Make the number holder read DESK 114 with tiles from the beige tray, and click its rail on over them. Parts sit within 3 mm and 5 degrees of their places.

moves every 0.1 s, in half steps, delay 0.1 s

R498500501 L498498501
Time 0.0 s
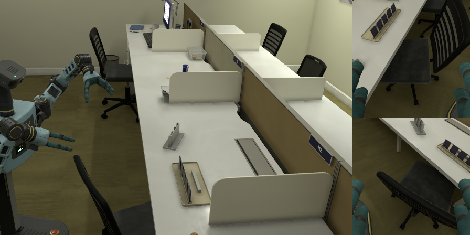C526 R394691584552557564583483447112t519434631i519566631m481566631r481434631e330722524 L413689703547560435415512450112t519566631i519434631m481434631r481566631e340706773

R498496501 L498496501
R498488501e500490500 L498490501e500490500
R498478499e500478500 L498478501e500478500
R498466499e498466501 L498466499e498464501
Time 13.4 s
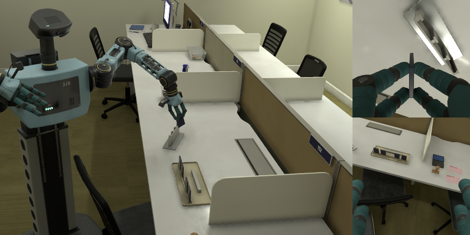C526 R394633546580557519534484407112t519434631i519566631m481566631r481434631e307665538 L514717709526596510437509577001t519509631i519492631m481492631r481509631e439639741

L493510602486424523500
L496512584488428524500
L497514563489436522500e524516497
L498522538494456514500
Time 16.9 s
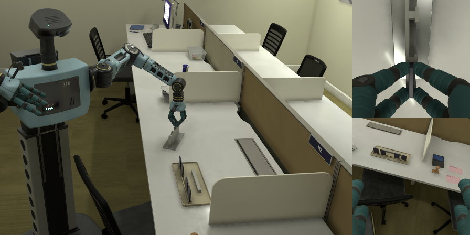C526 R394633546580557519534483407112t519434631i519566631m481566631r481434631e307665538 L512738731500600499404500527001t519509630i519491631m481491631r481509631e446647741

L498460499501504498500t500503500i500497500m500497500r500503500
L497454482507528488500t500505500i500495500m500495500r500505500
L496460464514554477500t500510500i500489500m500489500r500510500e463480508
L496468441521576471500t500508501i500491500m500491500e466476505
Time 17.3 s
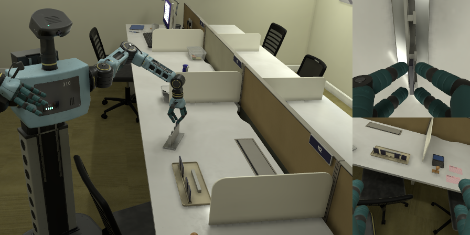C526 R395633546580557519534483407112t519434631i519566631m481566631r481434631e307665538 L513732729504600502407503536009t519513630i519488631m481487631r481513631e443645741

L497474422525586470500i500494500m500494500r500506500e474478503
L498480403528594474500e495480497
L500486388528598480500e515486494
L499496378526602489500e538492487
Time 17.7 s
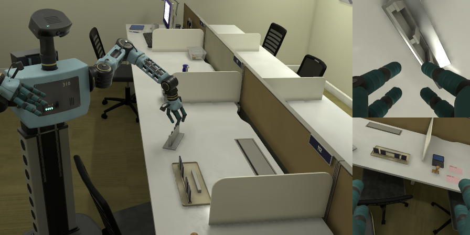C526 R394633546580557519534483407112t519434631i519566631m481566631r481434631e307665538 L513727715524597510439507579023t519520631i519480631m481480631r481520631e438641742

L499502371523604494500e555500481
L501506369523606500500e566506477
L500504367521606502500e576512468
L500510367522608504500e583520462
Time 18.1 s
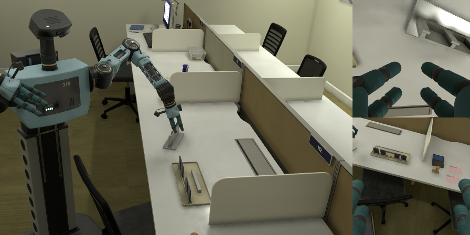C526 R394633546580557519534483407112t519434631i519566631m481566631r481434631e307665538 L513728692533594506498494600023t519520631i519480631m481480631r481520631e447640739

L500518367520606505500e582528460
L502524373518604505500
L502526381519602507500
L501526392519598507500
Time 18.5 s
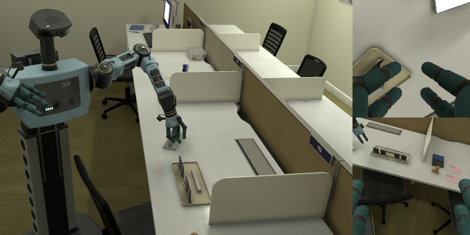C526 R395633546580557519534483407112t519434631i519566631m481566631r481434631e307665538 L514731669530595498559483579024t519520631i519480631m481480631r481520631e462645732

L500522404519594507500
L499516423518588505500
L500510440518578503500
L499504465513552501500
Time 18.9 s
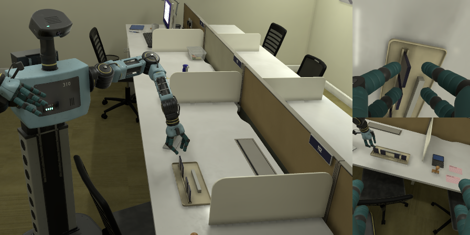C526 R395633546580557519534483407112t519434631i519566631m481566631r481434631e307665538 L515735653523597494592480533024t519520631i519480631m481480631r481520631e474651722

L498502484506526500500
hold
hold
hold
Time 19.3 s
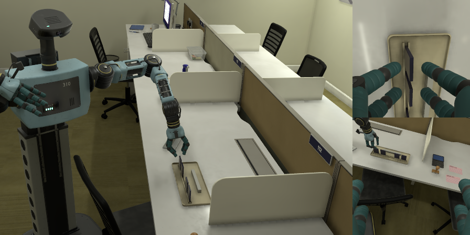C526 R394633546580557519534483407112t519434631i519566631m481566631r481434631e307665538 L514736649521597494597480515024t519520631i519480631m481480631r481520631e476654719

L506508500503500512500t500495500i500505500m500505500r500495500
L512518499506500523500
L514524498507498533500t500499500i500501500m500501500r500499500
L512526497507498533500t500495498i500507498m500507498r500493498
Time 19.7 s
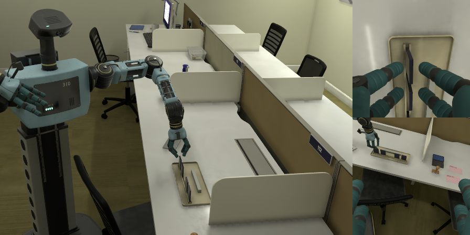C526 R394633546580557519534483407112t519434631i519566631m481566631r481434631e307665538 L516738649513599496598488515016t519516631i519484631m481484631r481517631e478655717

L506528498506500523500t500499500i500501500m500501500r500499500
L500528500
L499520502m500499501r500501501
hold
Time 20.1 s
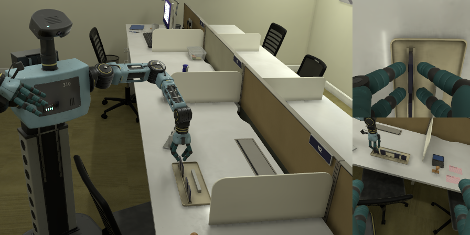C526 R395633546580557519534484407112t519434631i519566631m481566631r481434631e307665538 L517742649500600500599500515012t519514631i519486631m481486631r481514631e481659711

hold
L498498501
hold
Lt500495500i500504500m500505500r500495500
L498502501
L498504499500498500500t500494500i500505500m500505500r500495500
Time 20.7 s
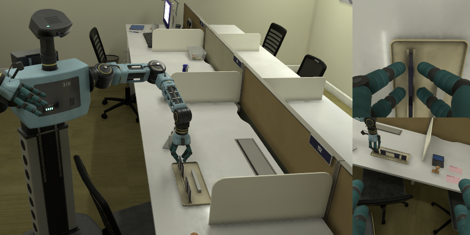C526 R395633546580557519534484407112t519434631i519566631m481566631r481434631e307665538 L517744649500600500599500515012t519514631i519485631m481486631r481514631e482659711

Lt500494500i500505500m500505500r500495500
L498502501t500494500i500505500m500505500r500495500
Lt500498499i500501499m500502499r500499499
L498498501t500496497i500506497m500507496r500494497
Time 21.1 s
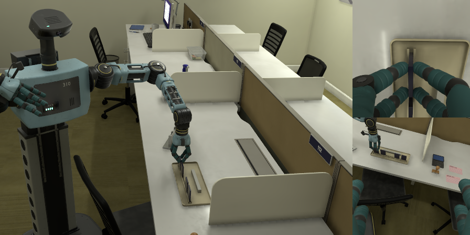C526 R394633546580557519534483407112t519434631i519566631m481566631r481434631e307665538 L516744649500600500599500516003t519509632i519489631m481490632r481510631e482659711

L498488501t500493496i500511495m500512494r500490495
L498468501t500491495i500514494m500514493r500487494
L499434502t500491496i500513494m500513494
L497408505499496498500
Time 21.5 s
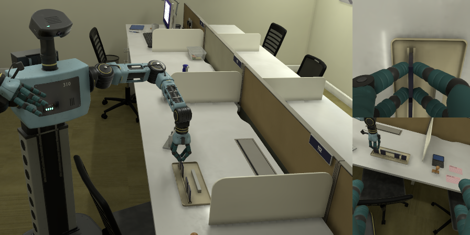C526 R395633546580557519534484407112t519434631i519566631m481566631r481434631e307665538 L517742649500600500599500516001t519508631i519491631m481491631r481509631e482659711

L495404518495470489500
L491414536492438477500
L488430560486412471500e438456575
L487442578483400467500e423456580
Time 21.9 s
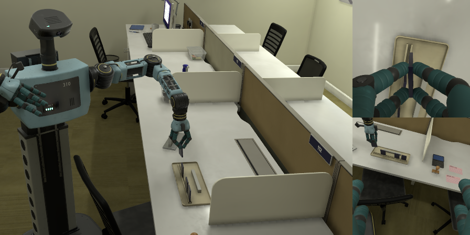C526 R395633546580557519534484407112t519434631i519566631m481566631r481434631e307665538 L516727651507600498595494531001t519508631i519491631m481491631r481508631e477653718

L483454596479392470500e410460579
L483464609477388475500
L481476619474382482500
L484486627474380489500
